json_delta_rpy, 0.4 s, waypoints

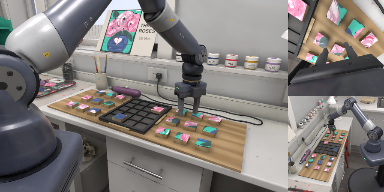R 388 -440 66, 0 0 -100, 36 -93 0, 56. Base. Camera -275 -266 381, 94 0 -35, 0 -100 1

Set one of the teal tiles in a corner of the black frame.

{"arm": {"position": {"x": -59.7, "y": -66.3, "z": -6.0}, "rotation": {"roll": -0.2, "pitch": 0.2, "yaw": 31.5}}, "base": {"forward": 0.0, "left": -0.3, "turn_left": 0.0}}
